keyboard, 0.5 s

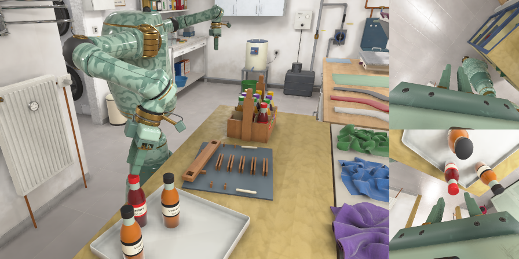R -164 381 614, -35 93 -14, 37 0 -93, 47. L 133 280 1844, 0 100 0, 9 0 -100, 16. Base. Camera 1440, -1 42 91, 100 2 0

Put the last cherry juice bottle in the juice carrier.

R> a2 f9 s3
